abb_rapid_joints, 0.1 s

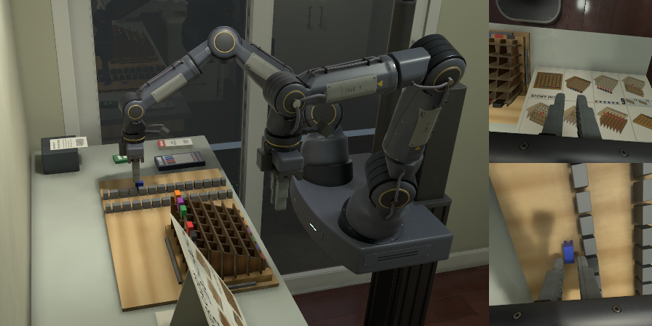R joints 20 53 12 68 -34 60 10, 584 -334 60, 0 0 -100, 10 100 0, 17. L joints -16 3 -21 91 -19 85 -4, 389 331 345, 0 0 -100, 1 100 0, 14. Torso joints 588. Base. Camera 780 1313 987, -27 -84 -47, -96 29 4
T_ROB_R: MoveAbsJ [19.9,52.6,12.3,68.1,-34.1,60.0,10.3], vmax, fine, tool0;
T_ROB_R: g_MoveTo 16.7;
T_ROB_L: MoveAbsJ [-15.8,2.9,-20.7,91.0,-19.2,84.8,-3.7], vmax, fine, tool0;
T_ROB_L: g_MoveTo 14.0;
Set_torso [588.0];
Set_base [0.0,0.0,0.0];

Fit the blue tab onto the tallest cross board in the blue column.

T_ROB_R: MoveAbsJ [20.3,54.3,11.7,68.1,-34.5,58.1,10.4], vmax, fine, tool0;
Set_base [0.0,-0.1,0.0];
